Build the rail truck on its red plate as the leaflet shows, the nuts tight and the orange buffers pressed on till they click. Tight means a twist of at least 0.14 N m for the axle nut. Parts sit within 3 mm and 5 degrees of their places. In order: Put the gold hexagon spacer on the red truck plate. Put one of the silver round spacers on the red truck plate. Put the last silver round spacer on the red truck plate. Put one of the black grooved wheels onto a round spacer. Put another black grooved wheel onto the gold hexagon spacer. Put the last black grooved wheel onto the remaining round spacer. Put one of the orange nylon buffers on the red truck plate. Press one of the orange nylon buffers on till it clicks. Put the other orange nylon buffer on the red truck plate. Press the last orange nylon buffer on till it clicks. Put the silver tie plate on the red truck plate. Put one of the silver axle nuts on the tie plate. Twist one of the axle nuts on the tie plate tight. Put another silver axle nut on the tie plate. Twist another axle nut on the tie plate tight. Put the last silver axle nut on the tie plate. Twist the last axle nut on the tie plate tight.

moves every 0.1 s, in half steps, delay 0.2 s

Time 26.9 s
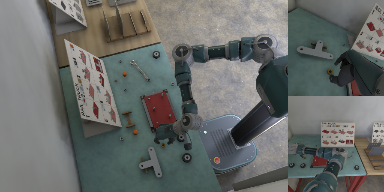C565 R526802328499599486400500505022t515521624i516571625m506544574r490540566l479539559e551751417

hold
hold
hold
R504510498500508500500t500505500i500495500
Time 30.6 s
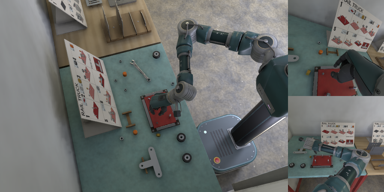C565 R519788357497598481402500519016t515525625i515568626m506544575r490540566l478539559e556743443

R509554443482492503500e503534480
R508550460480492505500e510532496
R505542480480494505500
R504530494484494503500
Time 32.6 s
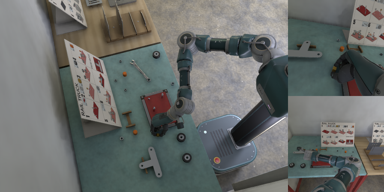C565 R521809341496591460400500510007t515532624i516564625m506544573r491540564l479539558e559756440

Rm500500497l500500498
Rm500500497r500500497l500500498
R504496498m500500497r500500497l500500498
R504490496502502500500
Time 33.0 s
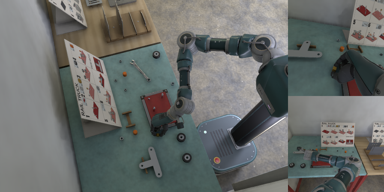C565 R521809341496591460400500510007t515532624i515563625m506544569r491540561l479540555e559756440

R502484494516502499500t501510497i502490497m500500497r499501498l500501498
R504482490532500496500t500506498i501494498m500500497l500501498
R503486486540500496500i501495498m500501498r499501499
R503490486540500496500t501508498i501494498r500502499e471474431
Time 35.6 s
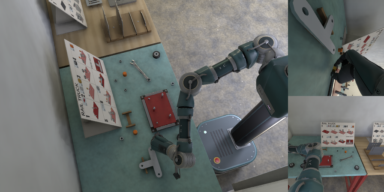C565 R522807335507573568401500510008t515531624i515564625m507544565r490542558l478541553e555746378

R502504500
R502504500e504512500
R502504500e504514500
R502504500e504512498
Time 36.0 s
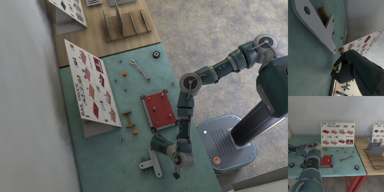C565 R522808335507573568401500510008t514531624i515564626m507544566r490542558l479541553e555747378

hold
R504502498
R504504500
R502504500
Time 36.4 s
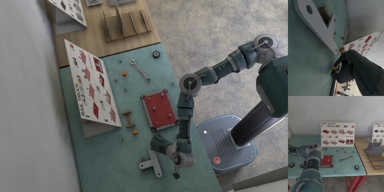C565 R522809335507573568401500510008t514531624i515564626m507544566r490542558l479541553e555748378

R502502500
hold
R502498500
Rt502505498
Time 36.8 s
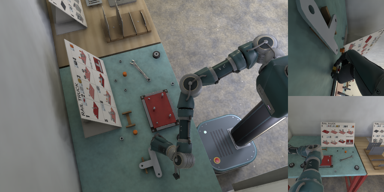C565 R522810335507573568401500510008t514531624i515564626m507544566r490542558l479541553e556749378

hold
hold
hold
hold
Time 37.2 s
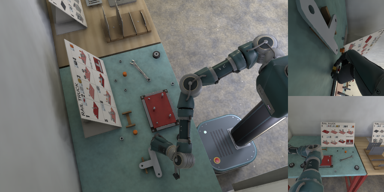C565 R522810335507573568401500510008t515531624i515564626m507544566r490542558l479541553e556749378

Rt500504500i500495499
Rt500502500i500498500
R502498500t500499500i500501500
R502496500i500501500
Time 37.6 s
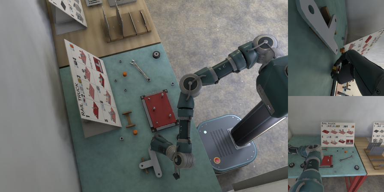C565 R522809335507573568401500510009t515531624i515564626m507544566r490542558l479541553e556749378

R502492500t500498500i500502500
R504486500498498500500t500498500i500502500
R504484502488492501500t500495500i500505500
R504484504476486503500t500492500i500508500m500500502r500498503l500498502
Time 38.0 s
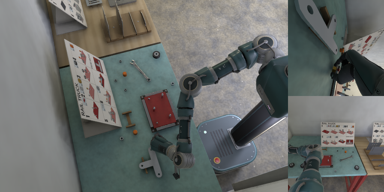C565 R522808335507573568401500510011t515529624i515566626m507544566r490542558l479541553e555748379

R502484506470484501500t500493500m500501504r500499505l500498503
R504484506470482499500t500495500m500500506r500500504l500498503
R504486506470482499500i500501499m499499505r500501503l501499503
R504492504470484499500m499499504r500500502l500500502
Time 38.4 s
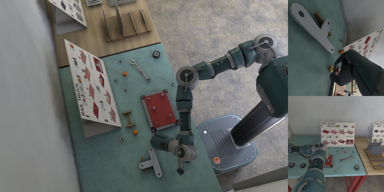C565 R522805335500583555400500500023t515522624i515574626m507544569r490541562l479539556e551746392

R502496504470484497500l500500502
R502498504470482495500m500500501r500499502
R502498506470482493500l500500501e499500570
R502498506470482493500
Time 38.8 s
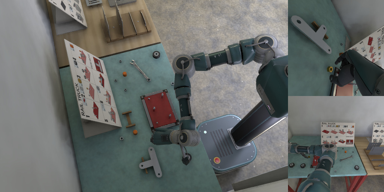C565 R522804336495594535401500487024t515520624i515574625m506543574r490541564l479539558e549747407

R502498504470482493500
R502498506472482493500
R502500506472482491500
R500500504471484489500
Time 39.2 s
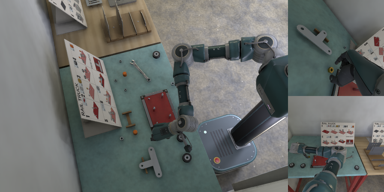C565 R522804336497599513404500474024t515520624i515574625m506543574r490540566l478539559e551748422

R500500504471484489500
R500498504471484489500e517500555
R500498504482490493500
R502500500494496498500
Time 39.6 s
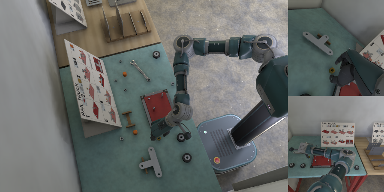C565 R522804336504600492408500462024t515520624i515574625m506543574r490540566l478539559e554749434

hold
hold
R496504500500508500500t500502500i500499500
R492510502500512500500t500504500i500496500
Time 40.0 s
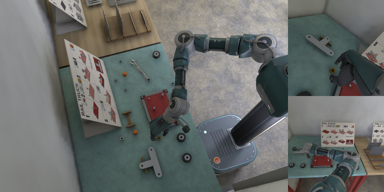C565 R522804336506599487409500459024t515520624i515574625m506543574r490540566l478539559e555749435

R494526500500508500500t500504500
R500538500500504500500t500504500i500496500
R502532500t500503500i500497500
R502518500t500503500i499497500
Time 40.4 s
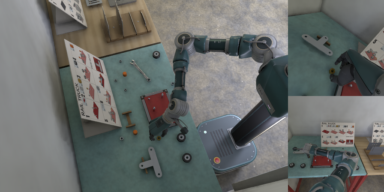C565 R521808337506599486407500464019t515524624i515571625m506543574r490540566l478539559e555752434

R502520500i499497500
Ri500496500
Rt500503500i500496500
Ri500496500
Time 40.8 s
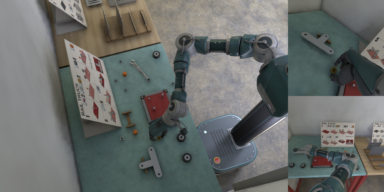C565 R521809337506599486406500465016t515525624i515568625m506543574r490540566l478539559e555752434

Ri500496500
Ri500495500
Rt501500500i501494500
Ri501494500
Ri501493499
Rt500501500i501492499
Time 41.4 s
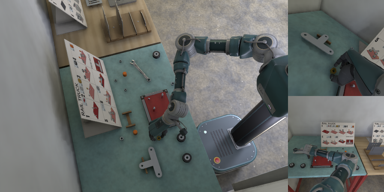C565 R520809337505599486406500465017t515522624i515564626m506543574r490540566l478539559e555752434

Rt500501500
Ri500495500
Ri500496500
Ri500495500
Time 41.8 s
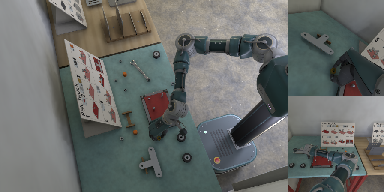C565 R520809337506599486406500465012t515523624i516557625m506543574r490540566l478539559e555752434

hold
R506518502t501506500i501495498
R506506508t501511498i502491496m500500497r500500497l501501498
R505490518502502500500t501514497i502488494
